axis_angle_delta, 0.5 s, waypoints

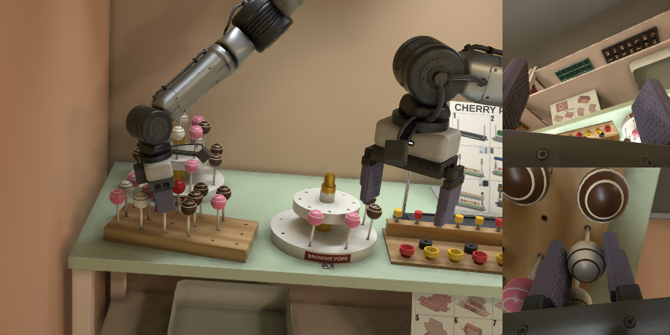R 332 -524 100, -17 15 -98, 66 76 0, 31. L 561 100 366, 0 0 -100, 0 -100 0, 94. Base. Camera 1417 456 724, -77 -54 -34, -60 80 8

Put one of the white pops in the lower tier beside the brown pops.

right position: 0.0 0.0 5.0; rotation: -0.99 -0.10 -0.14 0.2; gripper: 3.0
left position: 0.0 0.0 0.0
base: 0.0 0.0 0.0
